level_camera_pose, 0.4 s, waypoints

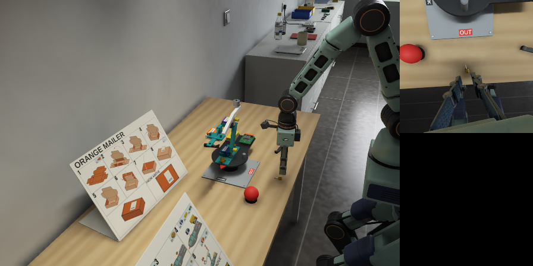R 285 796 1085, 1 100 1, 25 -1 97, 29. Base. Camera 865, -2 50 86, 100 4 0
R571699521501600501525499597029 B500500500

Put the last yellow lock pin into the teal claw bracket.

R572701523501600500528499596029 B501500500
